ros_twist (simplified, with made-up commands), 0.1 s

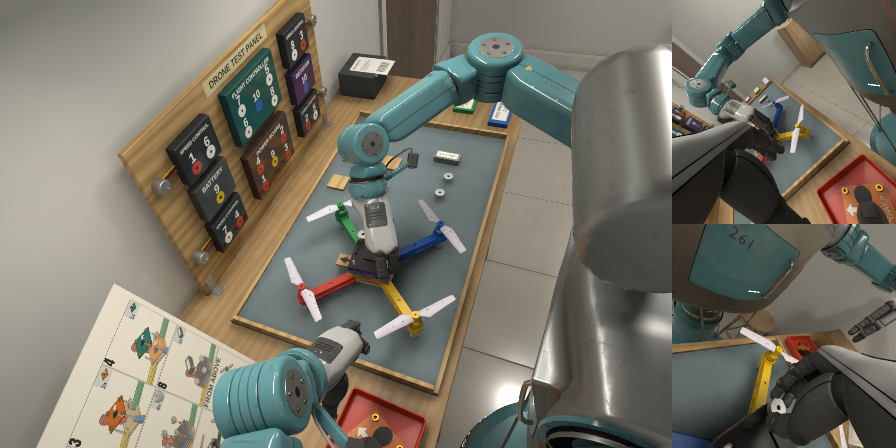R 454 -59 101, 1 -1 -100, -54 84 -1, 13, tips 14 33 124, 24 60 125, 7 62 125. L 395 194 182, 0 0 -100, -8 100 0, 96, tips 15 12 123, 21 -104 125, 4 -106 125. Base. Camera 234 378 778, 38 -54 -75, -88 -47 -11

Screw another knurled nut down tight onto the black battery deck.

right_twist: {linear: {x: -0.005, y: 0.001, z: 0.000}, angular: {x: -0.01, y: 0.00, z: -1.67}}
right_gripper: {position: 0.000}
right_thumb: {thumb_x: 0.000, thumb_y: 0.000, thumb_z: 0.000}
right_index: {index_x: 0.000, index_y: 0.000, index_z: 0.000}
right_middle: {middle_x: 0.000, middle_y: 0.000, middle_z: 0.000}
left_twist: {linear: {x: 0.000, y: 0.000, z: 0.000}, angular: {x: 0.00, y: 0.00, z: 0.00}}
left_gripper: {position: 0.096}
left_thumb: {thumb_x: 0.000, thumb_y: 0.000, thumb_z: 0.000}
left_index: {index_x: 0.000, index_y: 0.000, index_z: 0.000}
left_middle: {middle_x: 0.000, middle_y: 0.000, middle_z: 0.000}
cmd_vel: {linear: {x: 0.000, y: 0.000}, angular: {z: 0.00}}
